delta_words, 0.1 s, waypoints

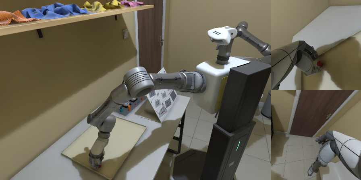R 782 456 1489, 0 100 0, -46 0 89, 104, tips 9 -10 133, 25 112 135, 7 113 135, -11 113 131. L -238 775 593, 0 100 0, 43 0 90, 31, tips 15 -27 134, 26 -75 135, 7 -74 136, -11 -43 71. Base. Camera 819, -2 49 87, 100 5 0

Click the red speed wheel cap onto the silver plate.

R right 0 tipaway 0 L down 12 open 1t500501500i500501500m500501500r500500500 B500500500
